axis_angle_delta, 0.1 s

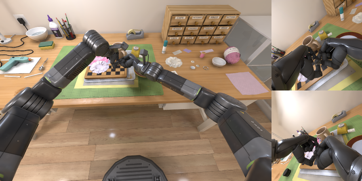R 644 68 112, 11 95 -28, 99 -11 0, 0, tips 21 44 81, 17 48 125, 6 44 74, -10 40 66, -22 39 59. L 649 75 99, 4 -9 -100, -99 14 -5, 14, tips 18 -25 107, 17 -66 109, 6 -43 71, -10 -41 62, -21 -39 56. Camera 149 -4 516, 59 -4 -81, -5 -100 1

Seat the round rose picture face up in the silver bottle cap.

right position: 0.0 -0.3 0.2; thumb: 0.0 0.0 0.0; index: -0.1 0.0 0.0; middle: 0.0 0.0 0.0; ring: 0.0 0.0 0.1; little: 0.0 -0.1 0.1
left position: 0.0 0.0 0.0; gripper: 1.2; thumb: 0.0 -0.1 -0.1; index: 0.0 0.3 -0.1; middle: 0.0 0.0 0.1; ring: 0.0 0.0 0.0; little: 0.0 0.0 0.0
